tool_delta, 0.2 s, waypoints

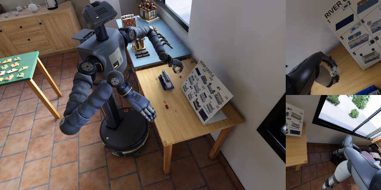R -56 654 497, 0 100 0, 90 0 -44, 96, tips 15 -12 123, 21 106 124, 4 106 125, -13 107 122, -28 104 102. L 230 959 1156, 14 99 4, -96 15 -24, 25, tips 15 -24 124, 24 -63 125, 6 -64 125, -10 -43 56, -22 -42 51. Base. Camera 1075, -6 73 68, 100 8 0

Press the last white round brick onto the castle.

R499500500 L560590481499500499486t501484496i499507498m500507497r500500500l501500500 B500500500
